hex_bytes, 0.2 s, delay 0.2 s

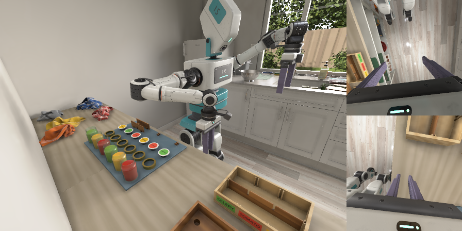R 136 473 624, 0 100 0, -72 0 -70, 28. L 543 239 778, 0 100 0, 72 0 69, 128. Base. Camera 1419, -3 42 91, 100 7 0

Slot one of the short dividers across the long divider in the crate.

800800800800800800C778008008008008008000005E38007FB
